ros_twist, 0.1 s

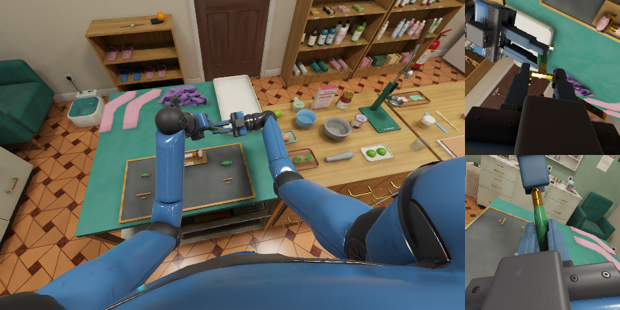R 611 -53 265, -1 100 0, 83 1 55, 18. L 578 -18 315, 52 -38 -77, 7 91 -41, 35. Base. Camera 100 -15 839, 54 -12 -83, -21 -98 0

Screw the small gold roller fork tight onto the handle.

right_twist: {linear: {x: 0.000, y: 0.000, z: 0.000}, angular: {x: 0.00, y: 0.00, z: 0.00}}
right_gripper: {position: 0.000}
left_twist: {linear: {x: 0.000, y: 0.000, z: 0.000}, angular: {x: 0.00, y: 0.00, z: 0.00}}
left_gripper: {position: 0.050}
cmd_vel: {linear: {x: 0.000, y: 0.000}, angular: {z: 0.00}}
